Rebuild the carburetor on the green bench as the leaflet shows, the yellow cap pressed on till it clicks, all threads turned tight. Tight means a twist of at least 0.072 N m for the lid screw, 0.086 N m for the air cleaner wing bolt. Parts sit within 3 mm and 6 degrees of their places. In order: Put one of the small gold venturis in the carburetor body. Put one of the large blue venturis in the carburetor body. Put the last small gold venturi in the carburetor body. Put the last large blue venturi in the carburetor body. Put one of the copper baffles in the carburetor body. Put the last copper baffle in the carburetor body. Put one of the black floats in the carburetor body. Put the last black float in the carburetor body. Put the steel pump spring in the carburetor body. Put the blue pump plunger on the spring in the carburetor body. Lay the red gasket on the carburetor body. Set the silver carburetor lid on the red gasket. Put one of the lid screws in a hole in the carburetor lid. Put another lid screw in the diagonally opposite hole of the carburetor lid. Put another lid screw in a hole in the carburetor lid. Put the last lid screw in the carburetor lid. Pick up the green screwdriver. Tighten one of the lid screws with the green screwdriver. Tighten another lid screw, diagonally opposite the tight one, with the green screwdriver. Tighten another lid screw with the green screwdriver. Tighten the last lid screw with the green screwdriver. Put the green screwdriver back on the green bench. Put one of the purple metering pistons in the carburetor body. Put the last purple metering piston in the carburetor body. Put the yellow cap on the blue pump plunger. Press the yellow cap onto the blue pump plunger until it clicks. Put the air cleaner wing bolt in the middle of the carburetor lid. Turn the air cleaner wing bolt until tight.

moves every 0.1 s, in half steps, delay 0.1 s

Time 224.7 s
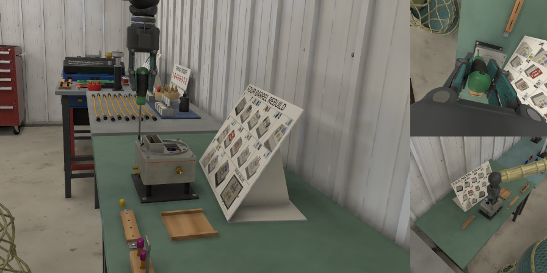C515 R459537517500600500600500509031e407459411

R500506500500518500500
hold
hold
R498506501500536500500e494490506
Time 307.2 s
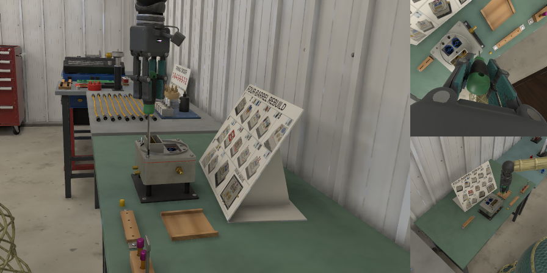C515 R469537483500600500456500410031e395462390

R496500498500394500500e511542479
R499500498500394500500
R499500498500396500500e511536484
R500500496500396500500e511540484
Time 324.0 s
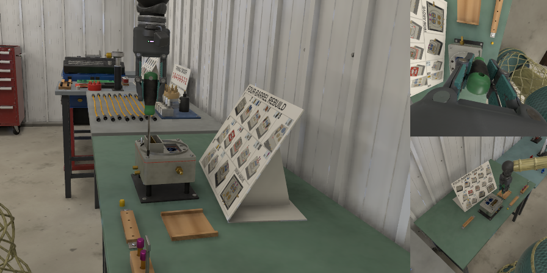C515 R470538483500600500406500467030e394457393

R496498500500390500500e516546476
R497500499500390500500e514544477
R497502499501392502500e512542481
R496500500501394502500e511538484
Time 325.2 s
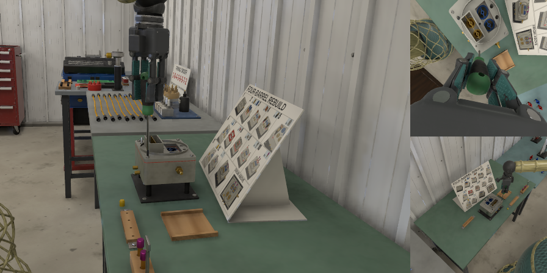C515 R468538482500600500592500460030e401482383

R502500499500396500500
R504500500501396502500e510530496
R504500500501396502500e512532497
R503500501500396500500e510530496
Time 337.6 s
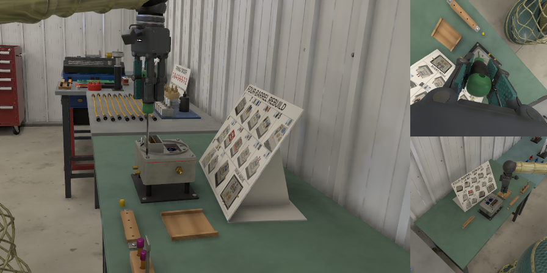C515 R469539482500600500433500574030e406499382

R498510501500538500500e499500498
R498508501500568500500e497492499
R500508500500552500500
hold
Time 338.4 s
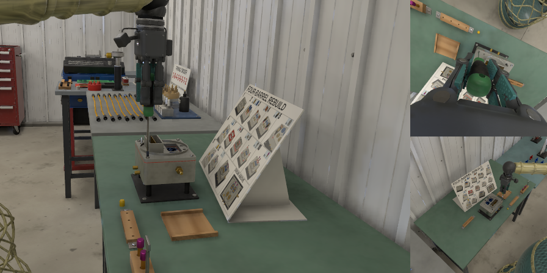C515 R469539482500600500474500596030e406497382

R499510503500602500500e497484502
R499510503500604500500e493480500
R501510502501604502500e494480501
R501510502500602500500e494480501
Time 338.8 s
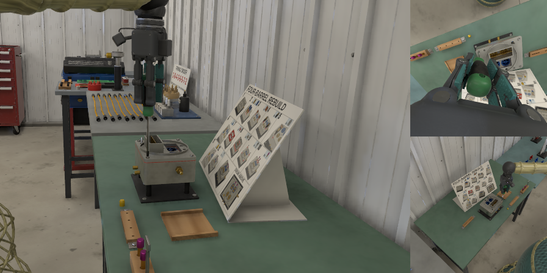C515 R469540482500600500548500588030e404492382

R501506502500574500500e496486500
R500506500500532500500
hold
hold
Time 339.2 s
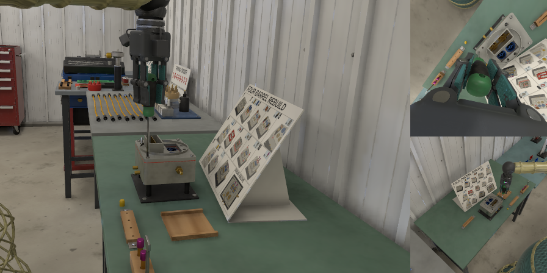C515 R469540482500600500573500568030e404490383

R501506502500546500500
R501506502500586500500e495480503
R499506503500566500500
R500506500500526500500
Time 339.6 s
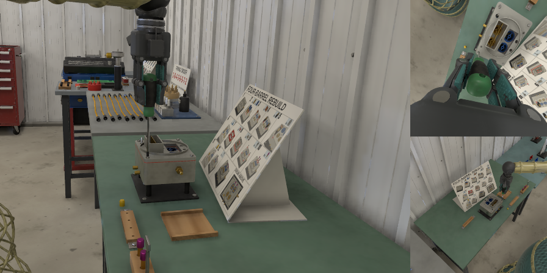C515 R469540482500600500594500535030e403487383

R500506500
hold
hold
R501502502500498500500
R499498503500492500500
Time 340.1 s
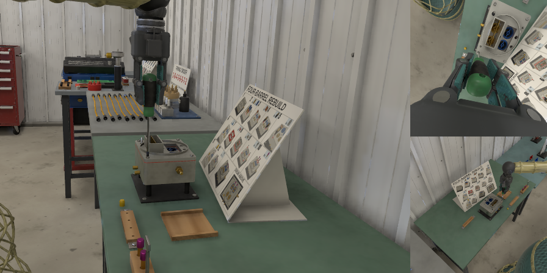C515 R469540482500600500594500533030e403486383

R495482508
R485468517499496498500e501484509
R465474543491500496500e510472527
R445494570482502494500e523460552
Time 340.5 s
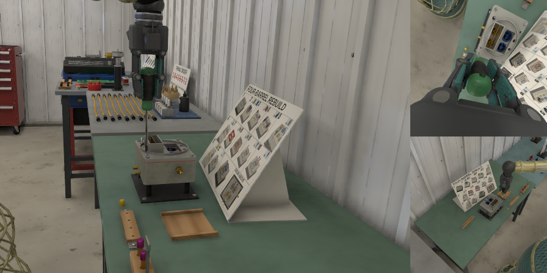C515 R465535486501600497593500536030e404483386

R435514588476504492500e532452574
R431528590472504489500e537450590
R429540587472504489500e542456606
R433550582473504491500e543462614
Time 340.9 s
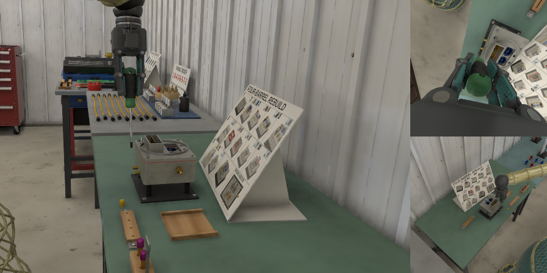C515 R451541505509597477594499534030e411472405

R438562579471504492500e546474622
R443574571471504492500e546488630
R456588558473504491500e544504623
R467594542476504492500e540518609
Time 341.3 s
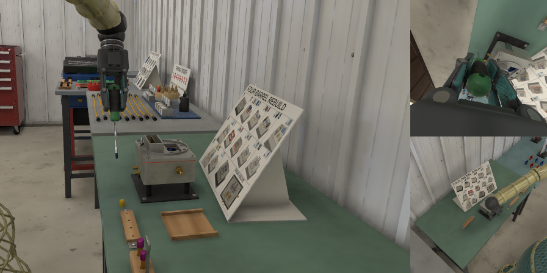C515 R439557521514589457595500530030e421469432

R482580523485502495500e531526573
R492558510e519526535
R497540502500500500500e512520511
R497530499e509518504
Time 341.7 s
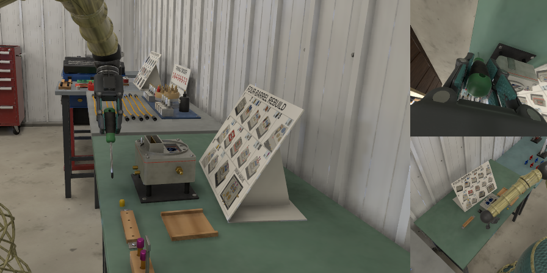C515 R436571524515585450596500529030e426474443

R496522509508500502500
R494518520517500504500
R492520524520500506500
R493522523520500506500
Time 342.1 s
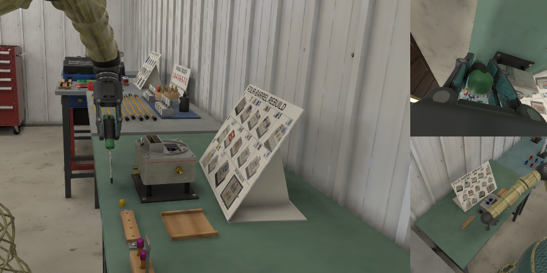C515 R435576527513590458596500530031e428479441

R493522523520500506500e508538471
R494524520521500508500
R494524520521502508500
R496526519520502506500
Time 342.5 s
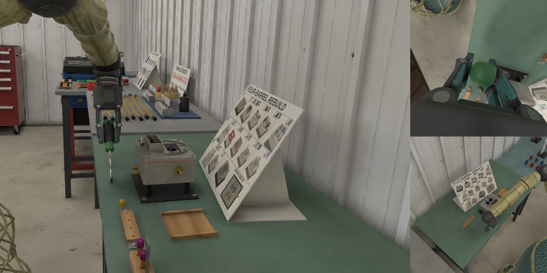C515 R434581532508595471596500529030e429486436

R494526518520500506500
R493526516520500506500e505546466
R495528515520500506500
R495530515520500506500
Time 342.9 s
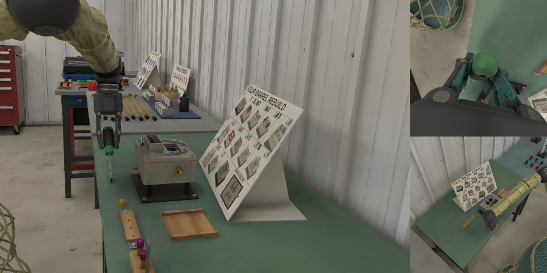C515 R433587536504599485596500529030e430495430

R495530515520500506500
R496530512520500506500e499548465
R496530509515500505500e501544476
R498532508508500502500e504534491
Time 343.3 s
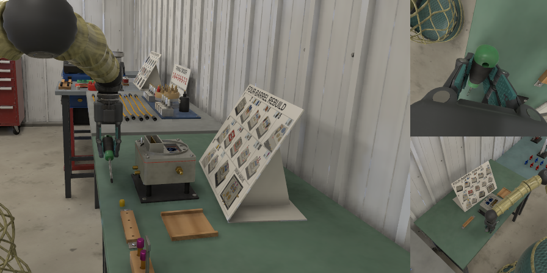C515 R432593538500600498596500529031e431504425

R498532508e504526500
R497530507503500501500
R499520503
hold
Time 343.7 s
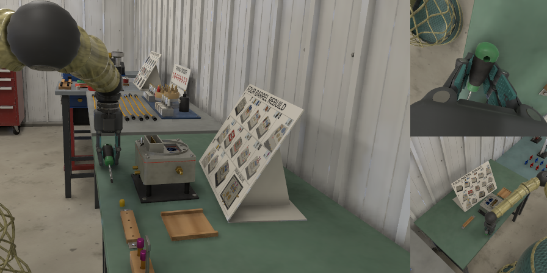C515 R431599540500600499596500529030e432508426

hold
hold
R498500501503500501525
hold
hold
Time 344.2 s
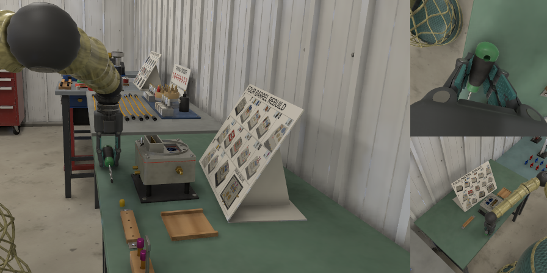C515 R431599540500600500596500529035e432508425

R500500500500500500500
hold
hold
hold
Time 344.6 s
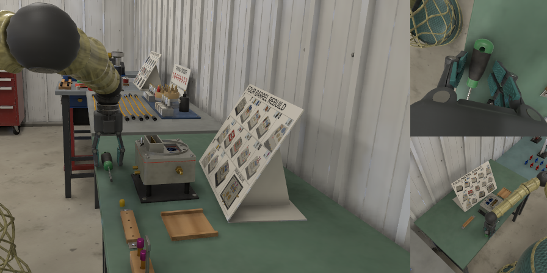C515 R431599540500600500596500529055e432508425

hold
R500478500
R500454500e494474494
R503438493e490472485
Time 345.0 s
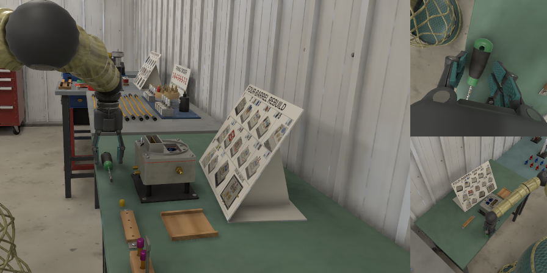C515 R431595540500600500596500529055e431505424

R507432481e485466472
R519436448e471464443
R528442416500500500478e459470415
R535456393e449480400
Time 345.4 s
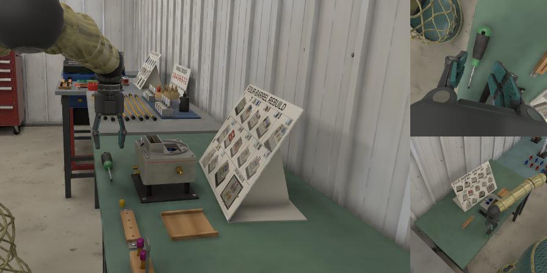C515 R435581529500600500596500529054e425498412

R539468388e445490397
R541478387e442498400
R541482385498500501500e441502409
R540486383e439504413
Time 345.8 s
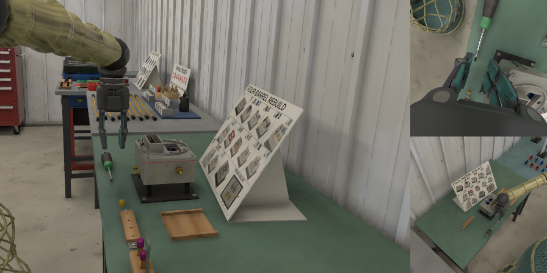C515 R444575504500600500596500529033e412498390

R540490383e436506417
R541492385e437506426
R541494385e438510430
R541496385e439512437
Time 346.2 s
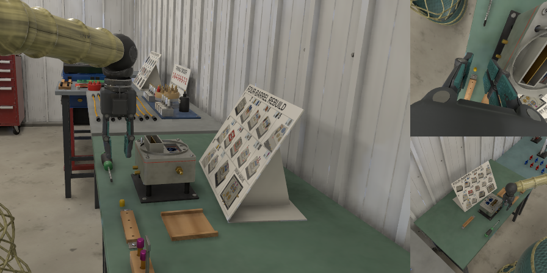C515 R452573478500600501596500529033e398500373

R541498385e441512443
R539500386e445516450
R541502385e444512452
R541506385e452514461
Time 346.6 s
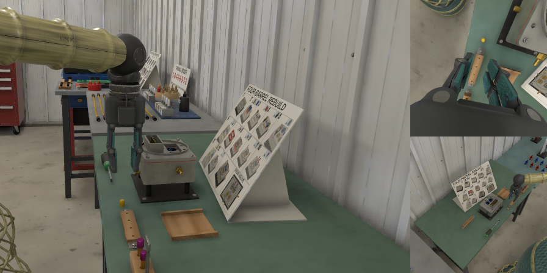C515 R461573453500600500596500529033e386503361

R541506385e454514465
R542510386e459516469
R541514387e465516475
R538522391e470516479
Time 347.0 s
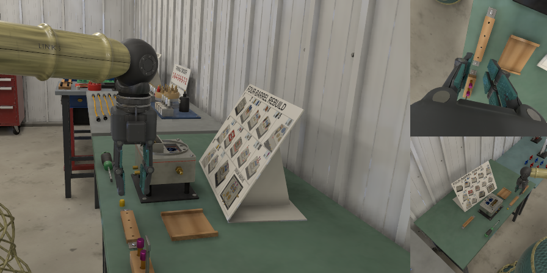C515 R470576427500600500596500529033e376506354

R536528400e478520483
R527532429
R515532460
R508522486
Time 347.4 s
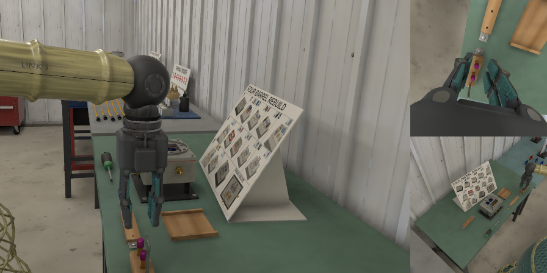C515 R476583410500600500596500529033e373510351

R503506498
R499498503500500500500
hold
hold
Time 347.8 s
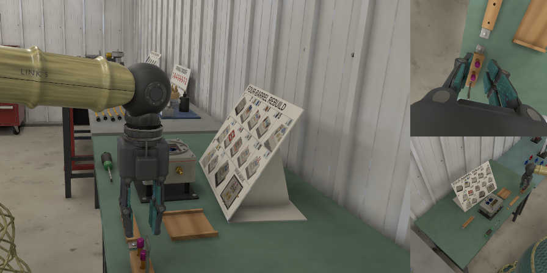C515 R476583410500600500596500529033e373510351

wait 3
R500498504
hold
R501500502
R500500500
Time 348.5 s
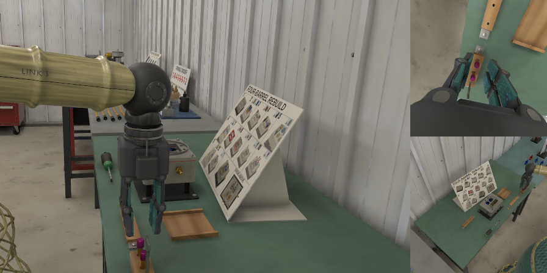C515 R476583410500600500596500529033e373510351

hold
R499506498500500500493
R497518492
R498526489
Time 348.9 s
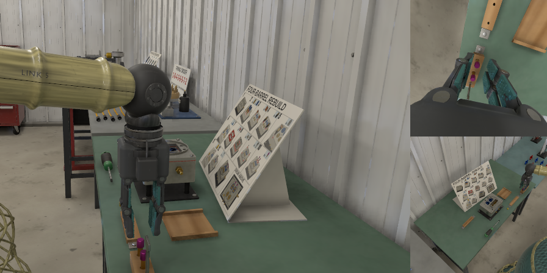C515 R476585409500600500596500529026e373511351

R500528496e502516499
R500520500
hold
hold
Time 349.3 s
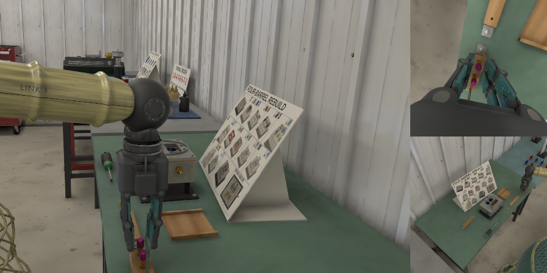C515 R476590408500600500596500529026e373513351

R499498503500500500474
hold
hold
hold
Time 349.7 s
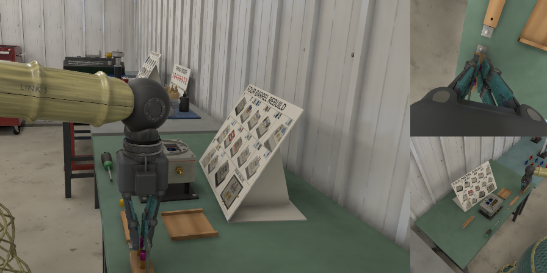C515 R476589409500600500596500529007e373513351

hold
hold
R500478500
R500452504
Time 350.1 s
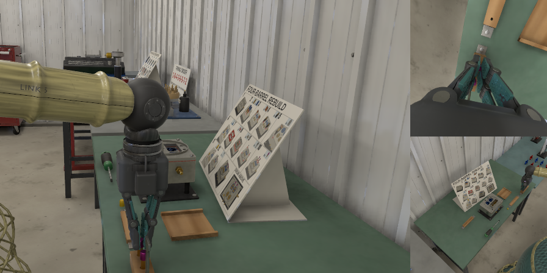C515 R476588409500600500596500529006e373512351

R502434522e503476505
R506430543e518476514
R512436573e536470527
R515442596e553468540
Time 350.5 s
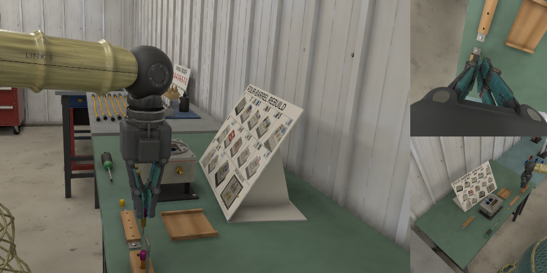C515 R477574417500600500596500529006e377506354

R517448610e560468547
R515456615e563470552
R517462617e563474555
R519464618e563476560
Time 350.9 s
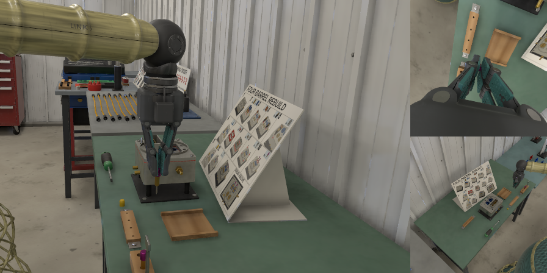C515 R481564442500600500596500529006e390500365

R519468620e565476566
R517472621e566480572
R519474620e564480576
R519478620e561480580
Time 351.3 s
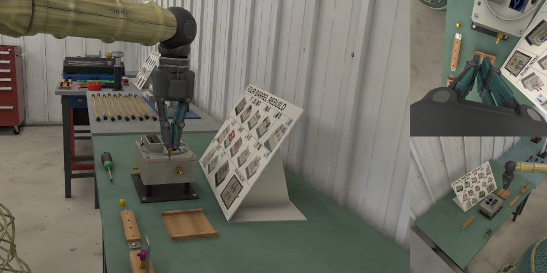C515 R485557468499600500596501529006e404495381

R517482621e559484583
R519488620e556488585
R517500614499500498500e553496585
R516512601e546500577
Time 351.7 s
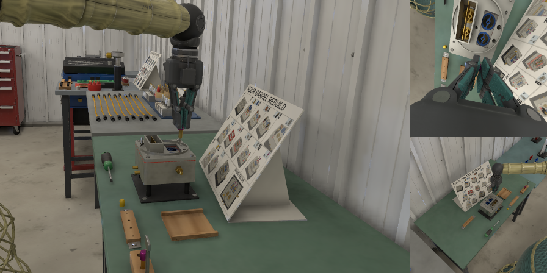C515 R489555494499600500596501529006e417492400

R509528567e531512549
R504534533
R501524506
hold
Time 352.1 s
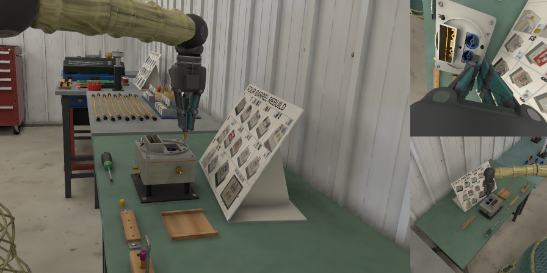C515 R491561504500600499596500529006e422494407

hold
hold
R500500500
hold
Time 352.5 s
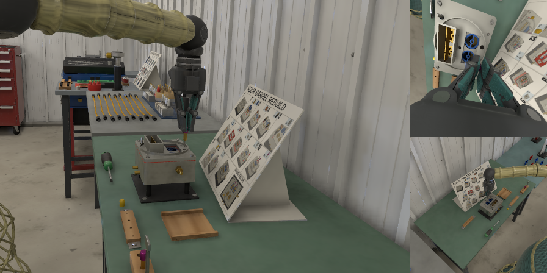C515 R491561504500600500596500529006e421494407

R501500497
R501500497
hold
hold
R500500500
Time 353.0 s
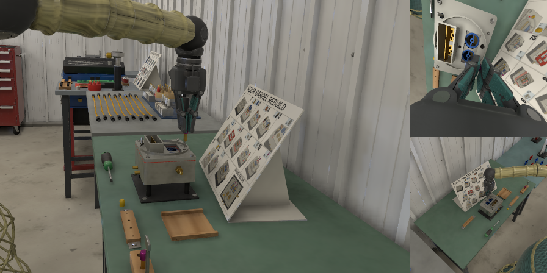C515 R491561503500600500596500529006e421494407

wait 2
R499502503
R499512503
R498524501
R500532500e504522495
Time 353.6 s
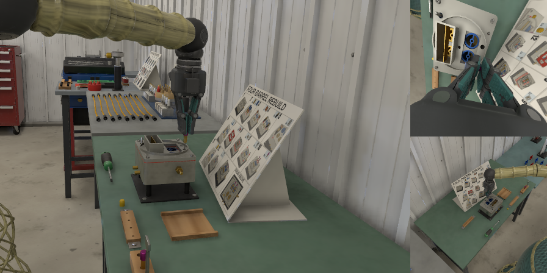C515 R491564503500600500596500529006e422495407

R500536500
R500536500
R498528501
R498518501
